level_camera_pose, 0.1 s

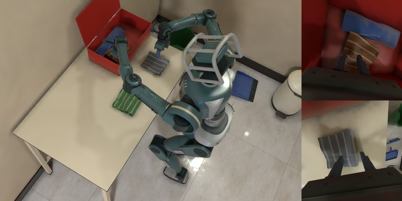R 176 1686 1240, -3 100 -5, 48 5 88, 51. L -92 1689 1217, -13 95 29, 49 -19 85, 32. Base. Camera 1758, 6 88 47, 100 -7 0
R544921560497600495548505588051 L477922554487595529549481585032 B500500500

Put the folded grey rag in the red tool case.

L478917554487593535549475584036
